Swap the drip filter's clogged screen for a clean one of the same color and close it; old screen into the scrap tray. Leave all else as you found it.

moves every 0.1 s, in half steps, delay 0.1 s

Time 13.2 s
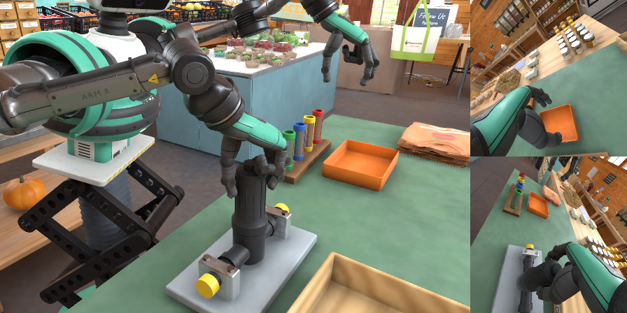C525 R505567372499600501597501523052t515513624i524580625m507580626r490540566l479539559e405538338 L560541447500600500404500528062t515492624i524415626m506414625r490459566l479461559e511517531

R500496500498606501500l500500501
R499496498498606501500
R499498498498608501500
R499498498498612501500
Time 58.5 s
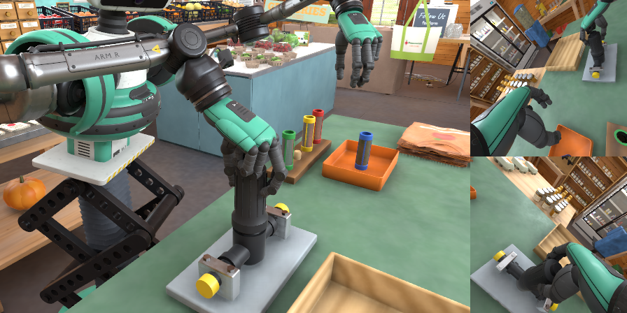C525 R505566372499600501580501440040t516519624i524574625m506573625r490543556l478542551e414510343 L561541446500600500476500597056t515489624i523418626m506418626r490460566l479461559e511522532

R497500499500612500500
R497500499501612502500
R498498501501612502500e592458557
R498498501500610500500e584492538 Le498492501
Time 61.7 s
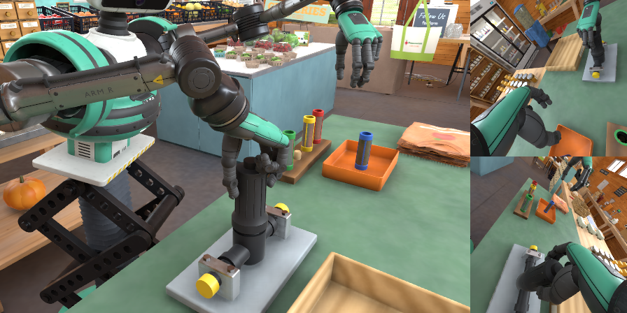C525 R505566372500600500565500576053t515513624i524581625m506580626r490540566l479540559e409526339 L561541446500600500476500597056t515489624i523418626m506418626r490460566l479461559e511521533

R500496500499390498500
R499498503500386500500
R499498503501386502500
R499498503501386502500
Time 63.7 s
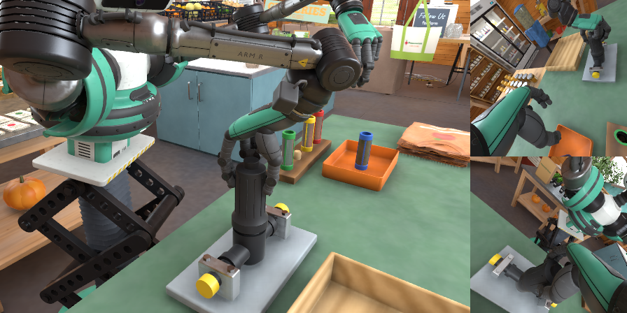C525 R505566372500600500416500555041t515518624i524573625m506574625r490540565l479540558e447509351 L562541446500600500476500597056t515489624i523418626m506418626r490460566l479461559e511521533

R500500500500566500500m499482493r500500497
R500500500500596500500t503537488i498481495m500480493r500500497l501501498
R500500500500610500500t503536488l501501498
R500500500500612500500r500500497l501501498
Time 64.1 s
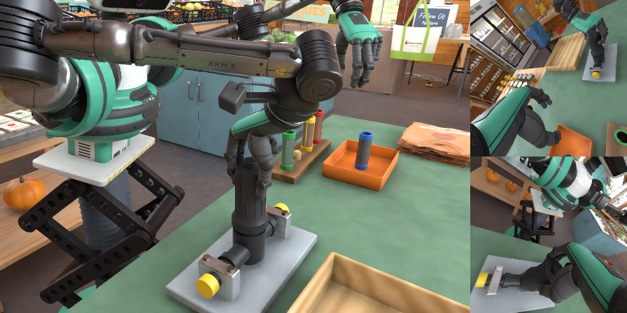C525 R505566373500600499466500594040t515519624i524573625m507575625r490540561l479540555e435512345 L562541446500600500476500597056t515489624i523418626m506418626r490460566l479461559e511521533

R502502499500612500500t504536488r500500497l500500498
R502502499500612500500
R502502499500610500500r500501498l500500498
R502502499500606500500
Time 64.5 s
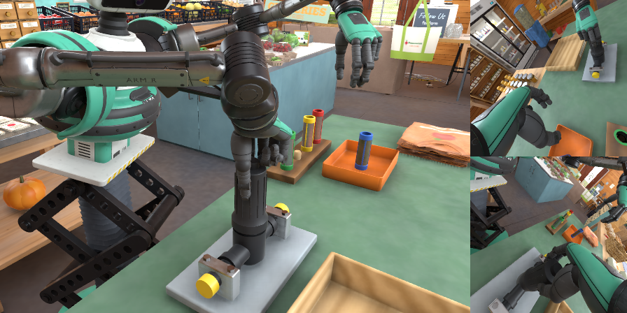C525 R505566373499600499548501588040t516519624i525573625m507574625r490540558l479541553e414521339 L561541446500600500476500597056t515489624i523418626m506418626r490460566l479461559e511521533

R500502500500604500500
R501504502500602500500r500501499l500501499
R503502501500604500500
R500502500498606501500
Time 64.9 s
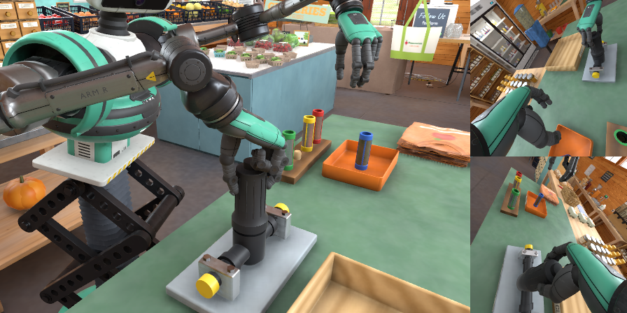C525 R505566372500600501598500519040t516519624i524573625m507574625r490541557l478542551e405539338 L561541446500600500476500597056t515489624i523418626m506418626r490460566l479461559e511521533

R500502500498608501500r499501499
R499500498498608501500
R499500498499610503500
R498498496499612503500e568338542
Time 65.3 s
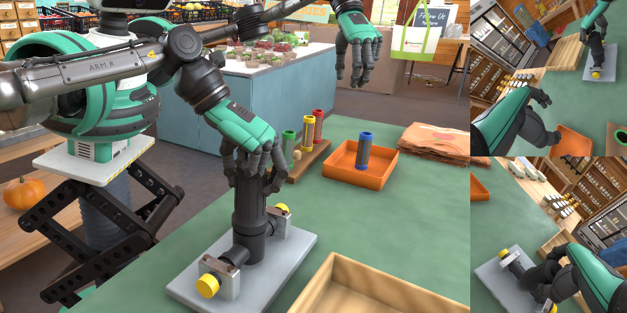C525 R505566372500600501586500450040t516519624i524573625m507574625r490542556l478542551e409520340 L562541446500600500476500597056t515489624i523418626m506418626r490460566l479461559e511521533

R499498498498612501500
R499498498500612500500
R497498499500614500500
R497498499500614500500
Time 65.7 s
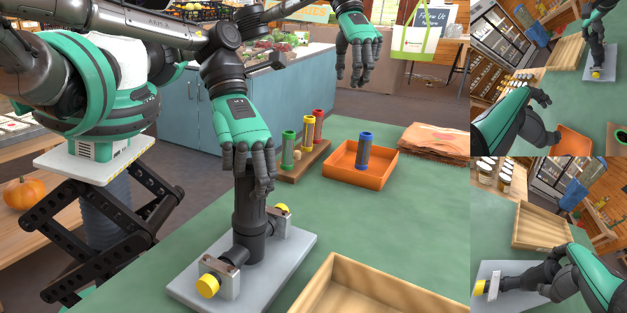C525 R505567372500600500509500400040t516519624i524573625m507574625r490542556l478542551e429496353 L562541446500600500476500597056t515489624i523418626m506418626r490460566l479461559e511521533

R497498499501612502500
R497498499501612502500
R497496499498586501500
R497496499498540501500
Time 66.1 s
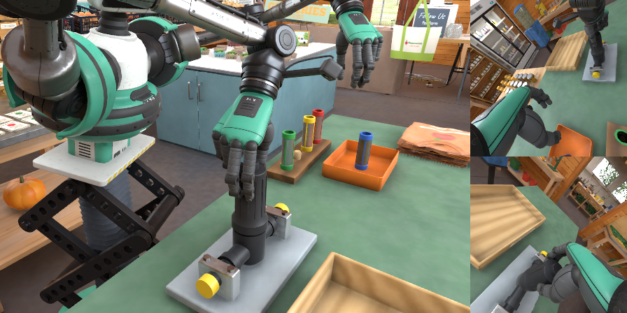C525 R505567372500600500445500416040t516518624i524572625m507574625r490542556l478542551e445492363 L562541446500600500476500597056t515489624i523418626m506418626r490460566l479461559e511521533

R497496499500510500500
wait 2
Rt501520496i499491498m499490497
Rt501500500i500500501m500499500
Rt500499500i500501500m500501500
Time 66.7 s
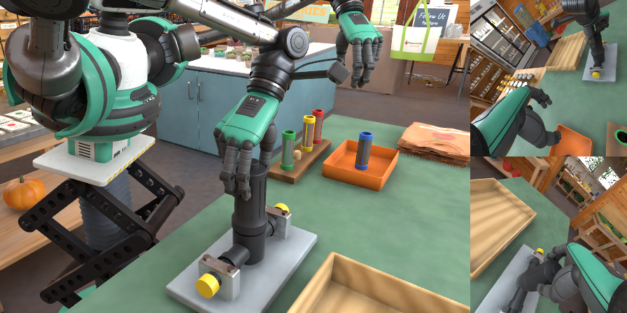C525 R505567372500600500441500419043t516516625i525573626m507574626r490542556l478542551e445492363 L562541446500600500476500597056t515489624i523418626m506418626r490460566l479461559e511521533

R498498501500498500500t500499500i500502500m500502500
R500498500500484500500t500499500m500502500
R500498500500464500500t500499500i500503500m500503500
R500498500502432499500t499495500i500506500m500506500r500498502l500499501e459506473
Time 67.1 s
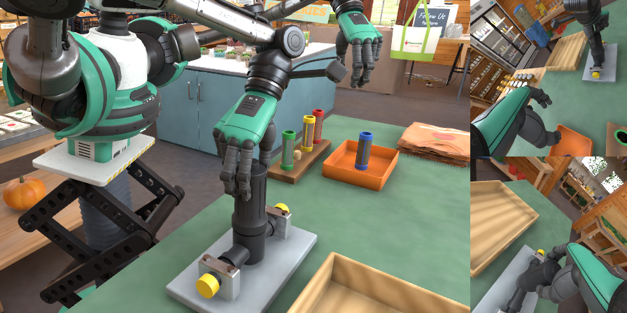C525 R505566372500600500453500412046t517515625i525575625m507577625r490542556l478542551e443491362 L562541446500600500476500597056t515489624i523418626m506418626r490460566l479461559e511521533

R498500501502404499500t499496500i499505500m500504500r500498506l501497503
R497500499499390498500t499499500l501498505
R500500500499386498500l500499503
R501500502500386500500r500500502l500500502
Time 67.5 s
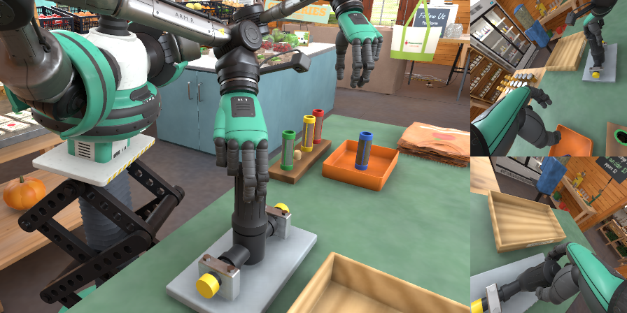C525 R505566372500600500529500404054t516512625i524580625m507581626r490540562l479539556e427497352 L561541446500600500476500597056t515489624i523418626m506418626r490460566l479461559e511521533

R501500502500388500500t499501500r500500502l500500502
R501502502501390497500
R501502502501392497500r500500502l501500502
R499502503502392499500r500500502
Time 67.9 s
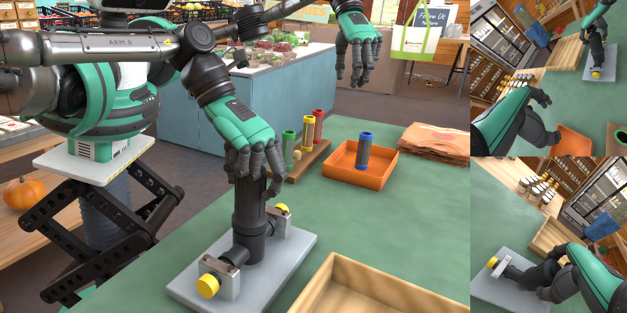C525 R505566372500600500590501457053t515513625i524580625m507581626r490540564l478539558e408523339 L561541446500600500476500597056t515489624i523418626m506418626r490460566l479461559e511521533

R501502502500392500500l500500502
R501502502499394498500l500500501
R500500500499396498500
R499498498501396497500e509446500
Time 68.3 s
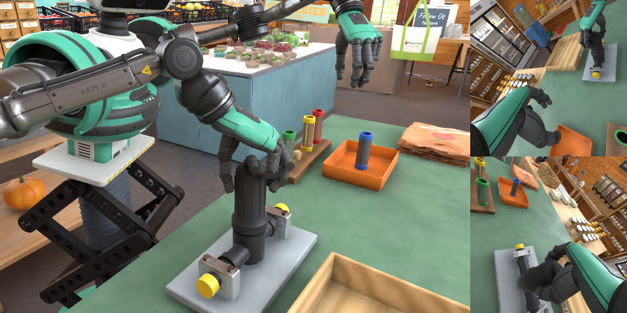C525 R505566372499600500594501535053t515513625i524580625m507581626r490540566l478539559e405538338 L562541446500600500476500597056t515489624i523418626m506418626r490460566l479461559e511521533

R498498496502398499500e524410504
R498498496500396500500
R499498498500392500500
R501498502500388500500
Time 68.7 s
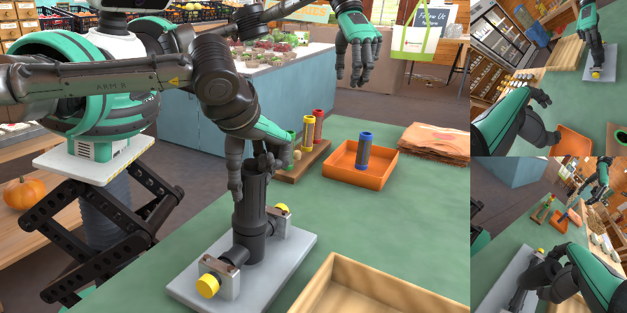C525 R505566372500600499541501591053t515513625i524580625m507581626r490540566l478539559e415519340 L561541446501600500476500597056t515489624i523418626m506418626r490460566l479461559e511521533

R501498502500386500500
R499498503500386500500
R499498503500386500500
R499500503498386501500
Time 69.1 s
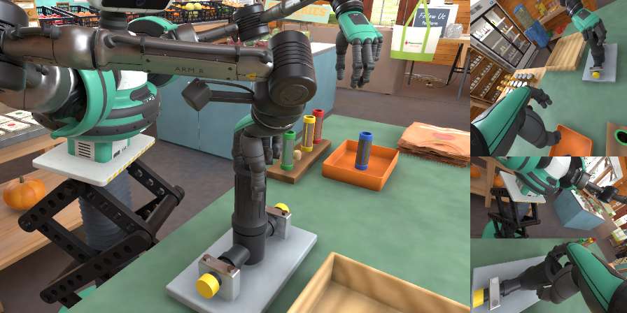C525 R505566372501600500458500591053t515513625i524580625m507581626r490540566l478539559e436510346 L562541446500600500476500597056t515489624i523418626m506418626r490460566l479461559e511521533

R497500503499386503500
R499498503497408503500
R499498503496452502500
R498500501498486501500
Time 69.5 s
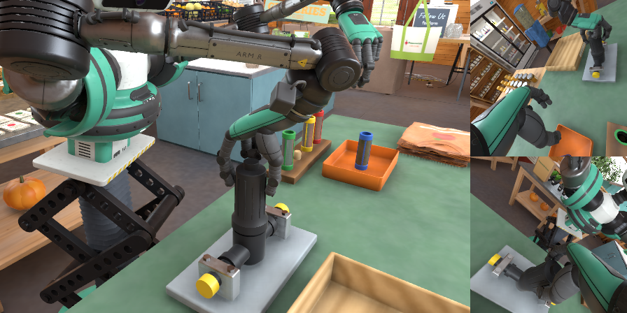C525 R505566373501600500412500548053t515513625i524580625m507581626r490540566l478539559e447508352 L562541446500600500476500597056t515489624i523418626m506418626r490460566l479461559e511521533

hold
hold
Rt500505500i500495500m500495500
hold
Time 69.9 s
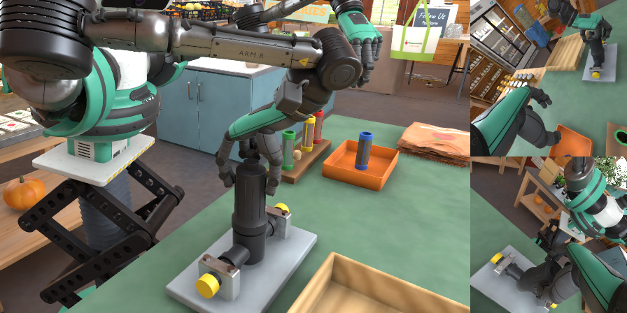C525 R505566372500600500412500547051t515514625i524579626m507580626r490540566l478539559e448508352 L562541446500600500476500597056t515489624i523418626m506418626r490460566l479461559e511521533

Rt500505500i500495500m500495500
R498500501500502500500t500500499i500495500m500495500
R498500501500504500500i500495500m500494500
R500498500500508500500t500502500i500499500m500499500
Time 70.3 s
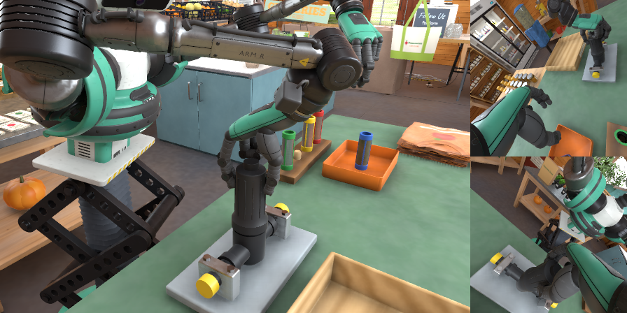C525 R504566373500600500413500549044t515515624i524573626m507574626r490540566l478539559e447508352 L562541446500600500476500597056t515489624i523418626m506418626r490460566l479461559e511521533

R502498499500520500500t501517498i499495499m499494498r500500499l500500499
R502500499500536500500t503531493i499488497m499488495r500500497l501500497
R500500500500568500500t504538488i498482495m499482493
R500500500500596500500t504536488r500500497l501501497
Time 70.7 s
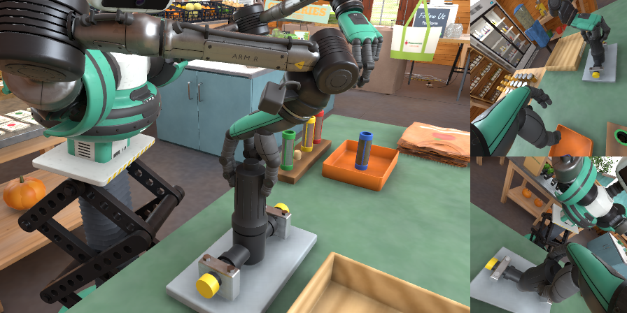C525 R505566372500600500431500573040t515519624i524573625m506574625r490540563l479539557e443509349 L562541446500600500476500597056t515489624i523418626m506418626r490460566l479461559e511521533

R500500500500608500500t504537488i497480495m499480493r500500497l501501498
R500502500500612500500l500501498
R502502499502612499500r500500497l500500498e400532469
R502502499502612499500
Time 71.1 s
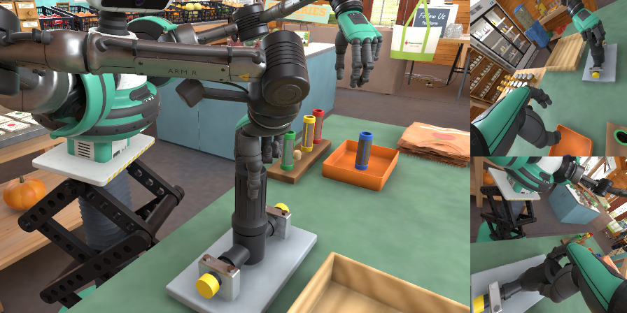C525 R505566373499600500518501598039t516520624i523573626m506574625r490540560l479540554e424514342 L561541446500600500476500597056t515489624i523418626m506418626r490460566l479461559e511521533

R502502499500610500500t503536488r500501497l500501498
R502504499500606500500
R503504501500604500500
R503504501500602500500r500501498l500501498
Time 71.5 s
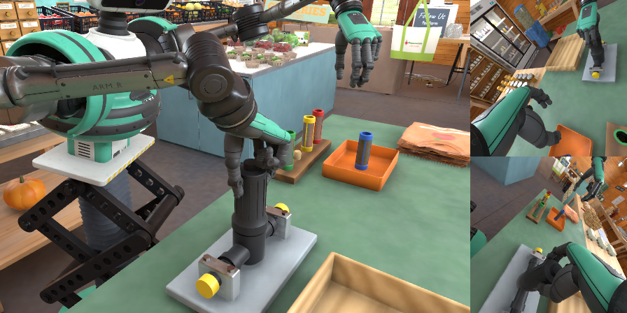C525 R505566372499600500578501563039t516519624i523573626m506574625r490541558l478541552e407530338 L561541446500600500476500597056t515489624i523418626m506418626r490460566l479461559e511521533

R503504501500604500500
R502502499499606503500
R501502497499608503500t502537487r500502499
R501502497498608501500
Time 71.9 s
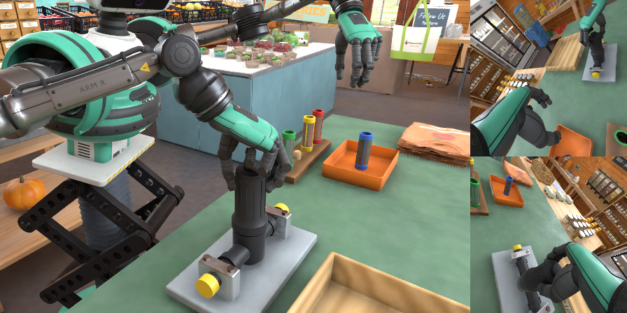C525 R505566372500600501598500478039t515519624i523572625m505573625r490542556l478542550e406535338 L562541446500600500476500597056t515489624i523418626m506418626r490460566l479461559e511521533

R498500496498610501500
R497498495498612501500
R498498496498614501500
R498498496500614500500
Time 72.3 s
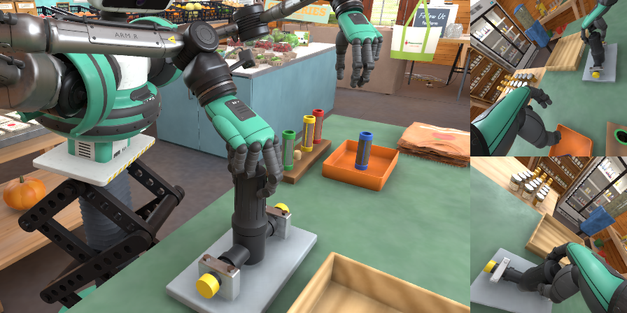C525 R505566372500600500558500419039t515519624i523572626m506574625r490543555l478542550e418502347 L562541446500600500476500597056t515489624i523418626m506418626r490460566l479461559e511521533

R497498497501614502500
R497498497501614502500e597474543
R497498497501614502500
R495498498501612502500e574500532
